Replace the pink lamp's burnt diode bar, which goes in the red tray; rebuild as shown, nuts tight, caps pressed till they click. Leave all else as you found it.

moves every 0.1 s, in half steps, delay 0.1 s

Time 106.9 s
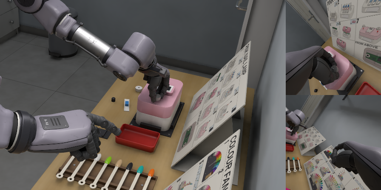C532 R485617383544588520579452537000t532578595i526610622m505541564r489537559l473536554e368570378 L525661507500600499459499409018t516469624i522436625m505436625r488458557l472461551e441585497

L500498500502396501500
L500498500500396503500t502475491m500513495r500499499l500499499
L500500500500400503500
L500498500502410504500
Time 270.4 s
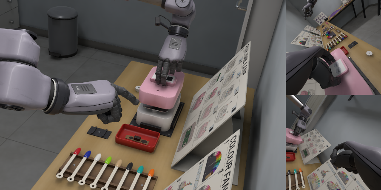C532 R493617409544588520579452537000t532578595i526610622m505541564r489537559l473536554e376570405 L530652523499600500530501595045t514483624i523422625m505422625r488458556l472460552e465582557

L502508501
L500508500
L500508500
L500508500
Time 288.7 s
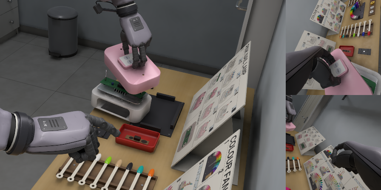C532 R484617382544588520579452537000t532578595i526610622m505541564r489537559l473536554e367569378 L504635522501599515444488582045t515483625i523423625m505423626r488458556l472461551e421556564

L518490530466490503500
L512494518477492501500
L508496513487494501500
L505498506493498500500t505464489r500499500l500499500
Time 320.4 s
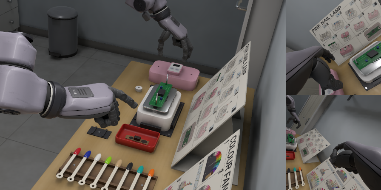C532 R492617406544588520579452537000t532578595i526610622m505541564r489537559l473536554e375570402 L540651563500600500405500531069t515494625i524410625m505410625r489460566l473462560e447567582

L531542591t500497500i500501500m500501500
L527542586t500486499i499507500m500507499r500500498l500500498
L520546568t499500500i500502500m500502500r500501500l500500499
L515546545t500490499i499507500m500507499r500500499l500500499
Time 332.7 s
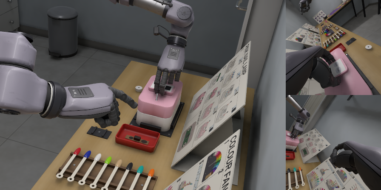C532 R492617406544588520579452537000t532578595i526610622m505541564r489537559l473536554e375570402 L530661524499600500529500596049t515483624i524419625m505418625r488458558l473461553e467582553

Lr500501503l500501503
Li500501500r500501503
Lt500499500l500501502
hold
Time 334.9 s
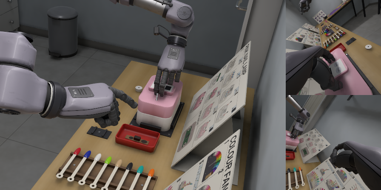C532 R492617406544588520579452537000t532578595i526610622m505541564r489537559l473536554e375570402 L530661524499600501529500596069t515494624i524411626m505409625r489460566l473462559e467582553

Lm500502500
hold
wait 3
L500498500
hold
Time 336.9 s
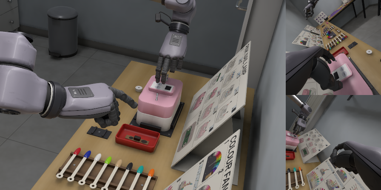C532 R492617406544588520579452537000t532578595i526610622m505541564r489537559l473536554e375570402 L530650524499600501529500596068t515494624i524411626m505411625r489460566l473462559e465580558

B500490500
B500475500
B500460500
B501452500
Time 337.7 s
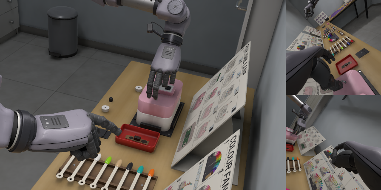C532 R484617380544588520579452537000t532578595i526610622m505541564r489537559l473536554e367569377 L522650498499600500529500596068t515494624i524411626m505411625r489460566l473462559e457580534

hold
hold
hold
hold
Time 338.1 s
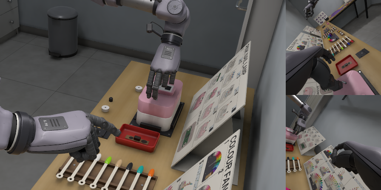C532 R484617382544588520579452537000t532578595i526610622m505541564r489537559l473536554e368570378 L522650500499600501529500596068t515494624i524411626m505411625r489460566l473462559e457580534

L500500500
hold
hold
L499490502500498500500t500497500i500503500m500503500
L496482502500494500500t500494500i499506500m500507500
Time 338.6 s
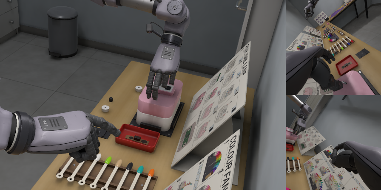C532 R484617382544588520579452537000t532578595i526610622m505541564r489537559l473536554e368570378 L522648500499600501528500596064t515493624i524413626m505413625r489460566l473462559e457580535

L487484508500480500500t500491500i499509500m500510500
L475494514500464500500t500489500i499510500m500511500
L462510522500444500500t500489500i499510500m500511500
L451526527498428499500t500491500i500505500m500505500
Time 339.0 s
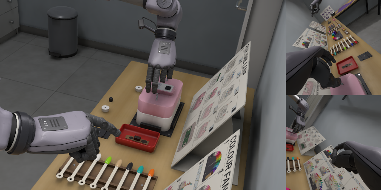C532 R484617382544588520579452537000t532578595i526610622m505541564r489537559l473536554e368569378 L518648503499600501503499600042t515482625i523424626m505425625r489460566l473462559e447577543

L441536534498412499500t500497500i499506500m500504500
L436540538500402497500t500501500i500502500m500501500
L432542537500396497500t501493499i500506499m500506499r500500499l500500499
L432542537501398498500t500499500i500501500m500501500r500501500l500500501
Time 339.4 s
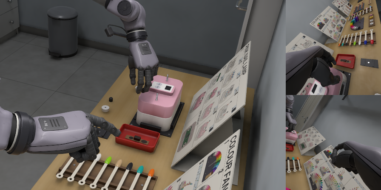C532 R484617382544588520579452537000t532578595i526610622m505541564r489537559l473536554e368569378 L505656510499600500437500578032t515477624i523429625m505430625r489460566l473462559e422570547

L442540533502414497500t500499500r500500501l500500501
L455536525502430497500r500500501
L459536523501436498500
L464532519501446498500
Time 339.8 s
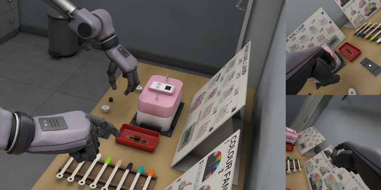C532 R484617382544588520579452537000t532578595i526610622m505541564r489537559l473536554e368570378 L493665518499600499404500526031t515476624i523430626m505430625r489460566l473462560e406569535

L471526514503458500500l500500499
L476522513503464500500
L477522511501466498500
L476522510501466498500
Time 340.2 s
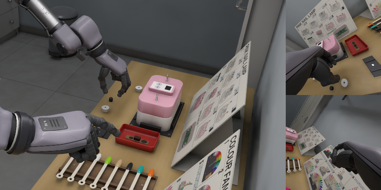C532 R484617382544588520579452537000t532578595i526610622m505541564r489537559l473536554e368570378 L488669520500600500400500503031t515476624i523430626m505430625r489460566l473462559e403569530

L477532511500466500500
L480544511498466499500
L488542506498476499500
L495530504
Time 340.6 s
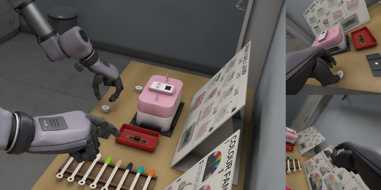C532 R484617382544588520579452537000t532578595i526610622m505541564r489537559l473536554e368570378 L484678522500600500402500479031t515476624i523430626m505430625r489460566l473462559e406571530

L499518502
L500512503
L502506501
hold
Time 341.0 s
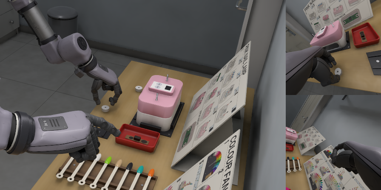C532 R484617382544588520579452537000t532578595i526610622m505541564r489537559l473536554e368570378 L484680522500600500402500479031t515476624i523430626m505430625r489460566l473462559e409572531

L500502500
hold
hold
hold
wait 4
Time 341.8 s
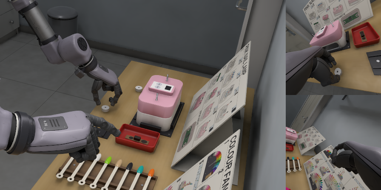C532 R484617382544588520579452537000t532578595i526610622m505541564r489537559l473536554e368570378 L484680522500600500402500479031t515476624i523430626m505430625r489460566l473462559e409572531

L500500503500498500500
hold
L500500500
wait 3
L500510497
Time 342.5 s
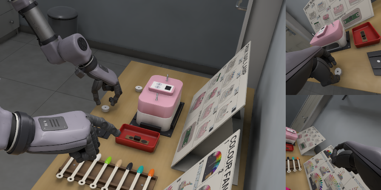C532 R484617382544588520579452537000t532578595i526610622m505541564r489537559l473536554e368570378 L484680523500600500402500479031t515476624i523430626m505430625r489460566l473462559e409572531

L498522496
L500528497
L500526500
L498516499
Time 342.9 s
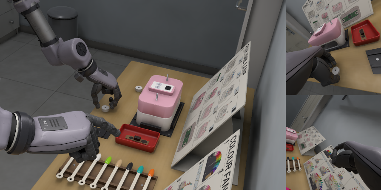C532 R484617382544588520579452537000t532578595i526610622m505541564r489537559l473536554e368570378 L484685522500600500402500479031t515476624i523430626m505430625r489460566l473462559e413574531

hold
L500500500
hold
Lt500498500i500503500m500502500
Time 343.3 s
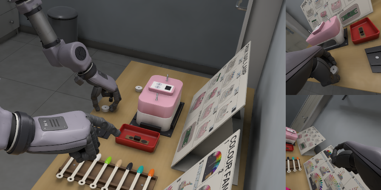C532 R484617382544588520579452537000t532578595i526610622m505541564r489537559l473536554e368570378 L484686522500600500402500479031t515476624i523430626m505430625r489460566l473462559e414574531

Lt500495500i499506500m500505500
Li499506500m500505500
Lt500495500i499506500m500505500
Lt500498500m500505500
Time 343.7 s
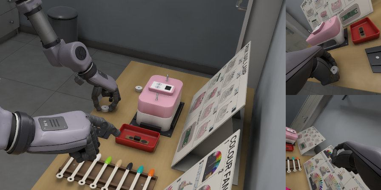C532 R484617382544588520579452537000t532578595i526610622m505541564r489537559l473536554e368570378 L484686522500600500402500479022t515472624i522435626m505434626r489460566l473462559e413574531

Lt501490497i500506498m500504498r500500499
Lt502479493i499510496m500508496r500500497l500500498
Lt503471489i499513495m500512494
Lt503473490i499514495r500500497l500500497
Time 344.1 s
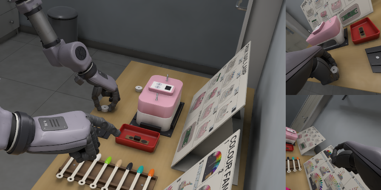C532 R484617382544588520579452537000t532578595i526610622m505541564r489537559l473536554e368570378 L483686522500600500402500479018t515470624i522437625m505436625r489460564l473462557e413574531

Li499515495m500513494r500500497
Lr500500497l500500498
Lr500500497l500500498
hold
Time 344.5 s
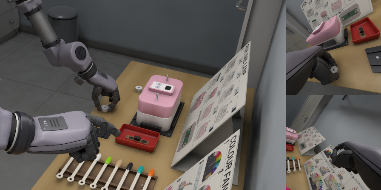C532 R484617382544588520579452537000t532578595i526610622m505541564r489537559l473536554e368570378 L484686522500600500402500479018t514470624i522437625m505436625r489460560l473462555e413574531

L500498500t504473490r500499497l500499498
L501490498
L501478498500498500500
L511462495501492498500m500512495r500499498l500499498
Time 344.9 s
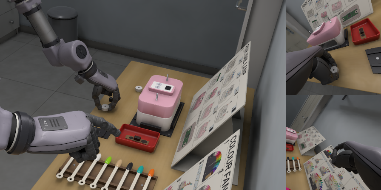C532 R484617382544588520579452537000t532578595i526610622m505541564r489537559l473536554e368570378 L484684522500600500402500478018t515470624i522437625m505436625r488459557l473461553e411573531

L522446493501484498500
L539434486501468498500
L554432479500452500500
L565428475502444501500
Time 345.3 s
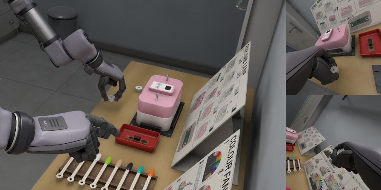C532 R484617382544588520579452537000t532578595i526610622m505541564r489537559l473536554e368570378 L493669519501600499412500452018t515470624i522437625m505436625r488458556l472461551e406573522

L569426473502442501500
L568428473502440501500
L574430472502438501500
L577434471502436501500
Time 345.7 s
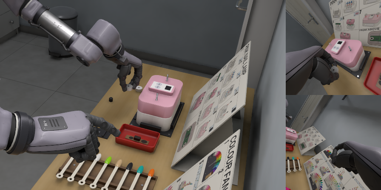C532 R484617382544588520579452537000t532578595i526610622m505541564r489537559l473536554e367570378 L508654513500600499442500419018t515470624i522437625m505436625r488458556l472461551e414579507

L576436473503436500500
L569444475503444500500
L557454479502452501500
L542476486502462501500
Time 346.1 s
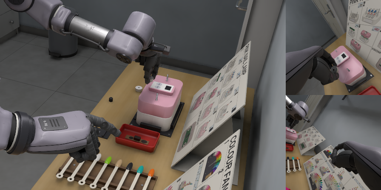C532 R484617382544588520579452537000t532578595i526610622m505541564r489537559l473536554e367570378 L520644508500600500474500404018t515470624i522437625m505436625r488458556l472461551e433584496

L531496490503474500500
L518512496500486500500
L508518499500494500500
L502516501
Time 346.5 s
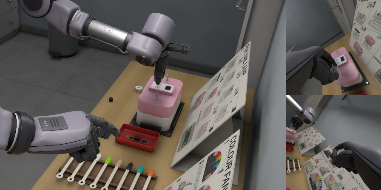C532 R484617382544588520579452537000t532578595i526610622m505541564r489537559l473536554e368570378 L524645507500600500486500401018t515470624i522437625m505436625r488458556l472461551e441585495

L503510500
hold
L500502500
hold
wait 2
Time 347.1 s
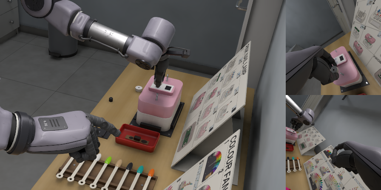C532 R484617382544588520579452537000t532578595i526610622m505541564r489537559l473536554e368570378 L525647507500600500486500401018t515470624i522437625m505436625r488458556l472461551e441585495

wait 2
L502504501
L502508501
L502518501
L500526500
L500526500
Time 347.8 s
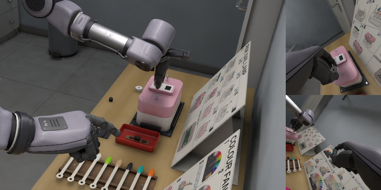C532 R484617382544588520579452537000t532578595i526610622m505541564r489537559l473536554e368570378 L525650507500600500486500401018t515470624i522437625m505436625r488458556l472461551e442585495

L500522500
L500516500
L500512500
L500508500
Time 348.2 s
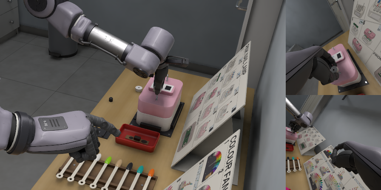C532 R484617382544588520579452537000t532578595i526610622m505541564r489537559l473536554e368570378 L525654507500600500486500401018t515470624i522437625m505436625r488458556l472461551e443585495

L501508498
L501508498
L500508500
hold
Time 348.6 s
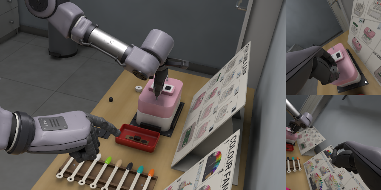C532 R484617382544588520579452537000t532578595i526610622m505541564r489537559l473536554e368569378 L525655507500600501486501401018t514470624i522438625m505436625r488458556l472461551e444585495

L498508499t505473489m500512496r500499500l500499499
hold
hold
L498500499
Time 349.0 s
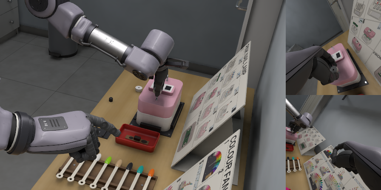C532 R484617382544588520579452537000t532578595i526610622m505541564r489537559l473536554e368570378 L525655507500600501486501401017t515470624i522437625m505436625r488457556l472460550e444585495

L498490499
L500478500
L500468500
L500472500
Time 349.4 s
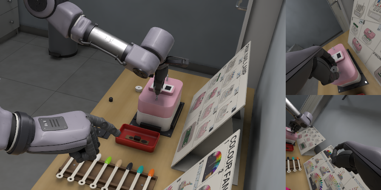C532 R484617382544588520579452537000t532578595i526610622m505541564r489537559l473536554e368570378 L525652507500600500486500401018t516470624i522437625m505436625r488457556l472460550e443585495

L500478500
L500486500
L500490500
hold
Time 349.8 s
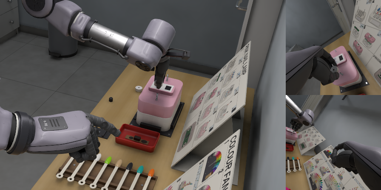C532 R484617382544588520579452537000t532578595i526610622m505541564r489537559l473536554e368570378 L525647507500600500486500401018t516470624i522437625m505436625r488457556l472460550e442585495

L500496500
hold
L500500500
hold
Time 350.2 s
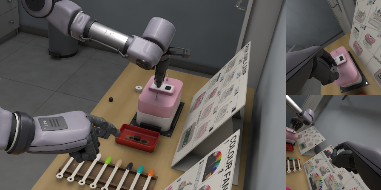C532 R484617382544588520579452537000t532578595i526610622m505541564r489537559l473536554e368570378 L525647507500600500486500401018t516470624i522437625m505436625r488457556l472460550e442585495

hold
Lt503474490
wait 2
L500504500
L499510502
L499518502
L500524500
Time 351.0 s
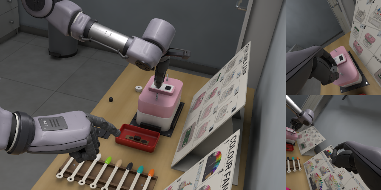C532 R484617382544588520579452537000t532578595i526610622m505541564r489537559l473536554e368570378 L525648507500600500486500401018t516470624i522437625m505436625r488457556l472460550e442585495

L500526500
L500522500
L500516500
L500512500
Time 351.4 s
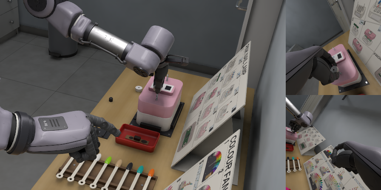C532 R484617382544588520579452537000t532578595i526610622m505541564r489537559l473536554e368570378 L525654507500600500486500401018t516470624i522437625m505436625r488457556l472460550e443585495

L500508500
L500508500t502474490m500513494
L500508500
L500510500
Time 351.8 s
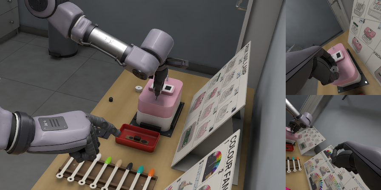C532 R484617382544588520579452537000t532578595i526610622m505541564r489537559l473536554e368569378 L525655507500600501486501401017t515470624i522437625m505436625r488457556l472460550e444585495

hold
hold
hold
L498502499
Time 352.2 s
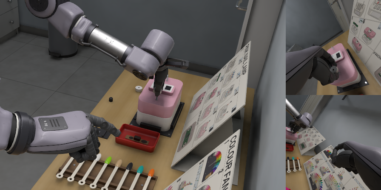C532 R484617382544588520579452537000t532578595i526610622m505541564r489537559l473536554e368570378 L525655507501600501487501401017t514470624i522438625m505437625r488457556l472460550e444585495

L498492499
L498480499
L498468499
L500470500
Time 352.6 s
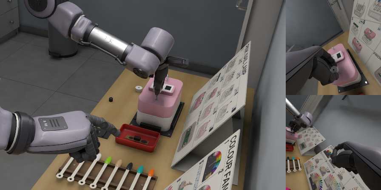C532 R484617382544588520579452537000t532578595i526610622m505541564r489537559l473536554e368570378 L525652507500600500486500401018t514470624i522437625m505436625r488457556l472460550e443585495

L500478500
L500486500
L500492500
L500494500
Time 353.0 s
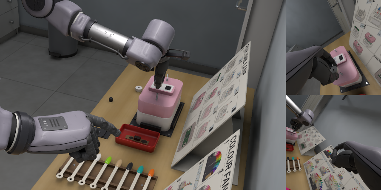C532 R484617382544588520579452537000t532578595i526610622m505541564r489537559l473536554e368570378 L525648507500600500486500401018t514470624i522437625m505436625r488457556l472460550e442585495

L500496500
hold
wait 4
L502502501
L502508501
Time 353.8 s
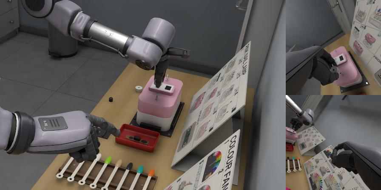C532 R484617382544588520579452537000t532578595i526610622m505541564r489537559l473536554e368570378 L525647507500600500486500401018t514470624i522437625m505436625r488457556l472460550e442585495

L502518501
L500526500
L500526500
L500520500
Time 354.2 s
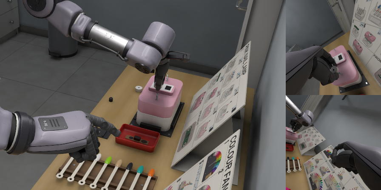C532 R484617382544588520579452537000t532578595i526610622m505541564r489537559l473536554e368570378 L525651507500600500486500401018t514470624i522437625m505436625r488457556l472460550e443585495

L500516500
L500512500
L500510500
L500508500
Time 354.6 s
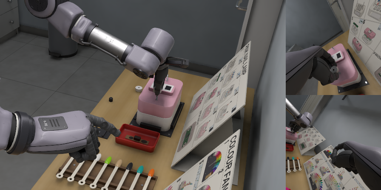C532 R484617382544588520579452537000t532578595i526610622m505541564r489537559l473536554e368570378 L525655507500600500486500401018t514470624i522437625m505436625r488457556l472460550e444585495

L500508500t505474490m500512495
L498510499
L498510499
hold
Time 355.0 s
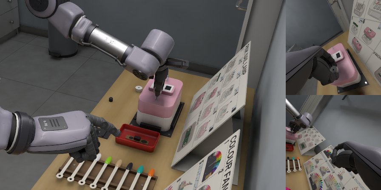C532 R484617382544588520579452537000t532578595i526610622m505541564r489537559l473536554e368569378 L525655507500600501486501401017t515470624i522438625m505437625r488457556l472460550e444585495

hold
L498502499
L498492499
L498480499
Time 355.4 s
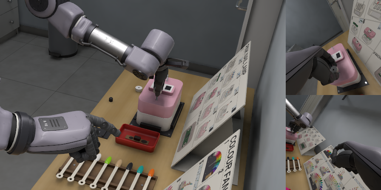C532 R484617382544588520579452537000t532578595i526610622m505541564r489537559l473536554e368570378 L525655507500600500486500401018t516470624i522437625m505437625r488457556l472460550e444585495

L500468500
L500470500
L500478500
L500486500
